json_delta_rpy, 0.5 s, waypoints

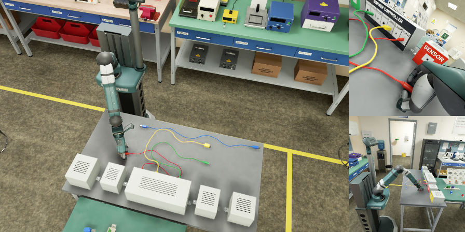R 601 317 847, -4 18 -98, 97 25 0, 15, tips 17 25 106, 17 68 108, 6 43 75. Base. Camera 1360 837 2369, -59 -17 -79, -28 96 0

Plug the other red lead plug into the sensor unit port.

{"arm": {"position": {"x": 0.1, "y": -0.1, "z": 0.2}, "rotation": {"roll": 0.1, "pitch": 0.0, "yaw": 0.1}, "grip": 0.06, "thumb": {"thumb_x": 1.0, "thumb_y": 5.0, "thumb_z": 0.0}, "index": {"index_x": 0.8, "index_y": -8.7, "index_z": 0.1}, "middle": {"middle_x": 0.0, "middle_y": 0.0, "middle_z": 0.2}}}
